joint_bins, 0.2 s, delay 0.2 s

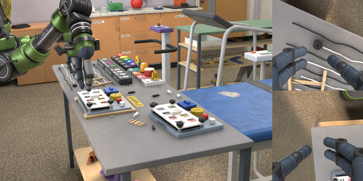R joints 41 10 121 -28 -100 -146, 377 -547 1074, 0 0 -100, -4 100 0, 20, tips 0 -19 145, 12 18 147, -12 18 147. L joints 11 4 95 -39 -102 -91, 465 360 889, 1 -3 -100, -30 95 -3, 33, tips 0 25 145, 12 -26 146, -12 -25 146. Torso joints 722. Base. Camera 196 -1605 1387, 29 91 -30, 95 -31 -3

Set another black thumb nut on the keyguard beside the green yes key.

128 128 128 128 128 128 41 128 128 128 128 128 128 128 128 128 128 128 116 131 133 144 67 128 128 128 128 128 128 128 128 128 128 128 128 128
